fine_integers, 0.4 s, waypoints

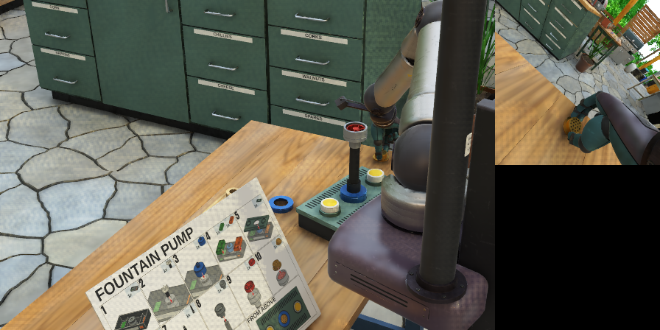R 483 -507 22, 0 0 -100, 37 -93 0, 24, tips 14 26 125, 24 65 126, 7 66 125, -10 40 63, -21 39 57. Base. Camera -495 982 1017, 61 -61 -50, -73 -68 -4
48265,-50676,2235,-30844,-5857,36,2435,1409,2604,12451,2441,6470,12620,663,6609,12519,-979,3976,6341,-2109,3900,5675,0,0,0

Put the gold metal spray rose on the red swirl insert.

48263,-50726,5879,-30845,-5846,31,948,1714,4298,12049,2250,5494,12336,554,5893,12221,-974,3971,5949,-2066,3905,5346,-3,4,0
